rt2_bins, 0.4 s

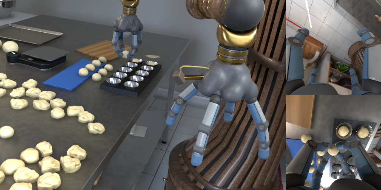R 551 -162 81, 1 0 -100, -30 95 0, 34, tips 0 -27 179, 26 0 178, 0 27 178, -26 0 178. L 533 677 165, 0 0 -100, 71 -71 0, 195, tips 0 110 179, 110 0 179, 0 -110 179, -110 0 179. Base. Camera 887 1231 543, -27 -86 -42, -96 26 9

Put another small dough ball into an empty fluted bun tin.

0 77 168 127 129 129 114 214 128 128 128 128 128 128 128 128 128 128 128 128 128 128 128 128 128 128 0 128 128 128 128 128 128 128 128 128 128 128 128 128 128 128
